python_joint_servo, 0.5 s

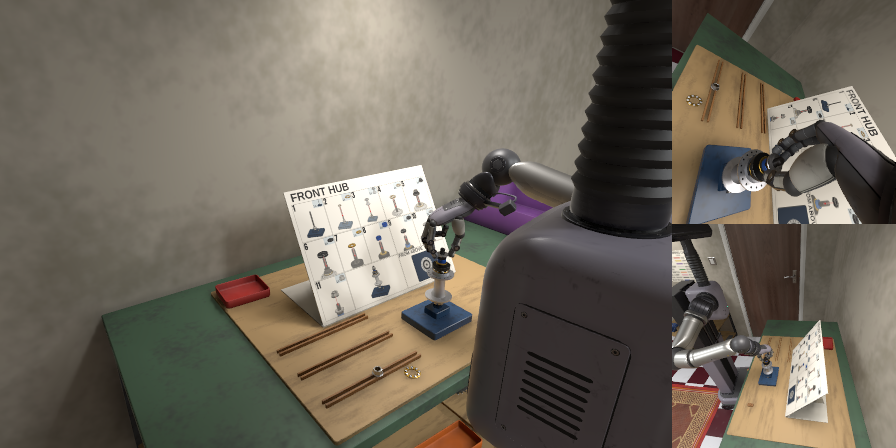R joints 146 110 44 110 -82 -73 -35, 397 -357 175, 0 0 -100, 77 64 0, 20, tips 12 21 105, 20 53 106, 5 54 105, -8 34 54. Torso joints 843. Base. Camera -14 343 549, 67 -65 -37, -70 -72 -1
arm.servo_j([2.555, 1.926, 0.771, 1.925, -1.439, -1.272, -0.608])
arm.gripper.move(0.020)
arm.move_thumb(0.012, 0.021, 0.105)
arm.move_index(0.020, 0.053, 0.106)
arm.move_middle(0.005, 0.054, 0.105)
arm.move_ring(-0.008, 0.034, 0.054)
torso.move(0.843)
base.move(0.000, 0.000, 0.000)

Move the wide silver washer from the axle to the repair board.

arm.servo_j([2.560, 1.903, 0.820, 2.129, -1.687, -1.254, -0.030])
arm.gripper.move(0.005)
arm.move_thumb(0.013, 0.025, 0.104)
arm.move_index(0.020, 0.052, 0.105)
arm.move_middle(0.005, 0.053, 0.105)
arm.move_ring(-0.008, 0.034, 0.053)
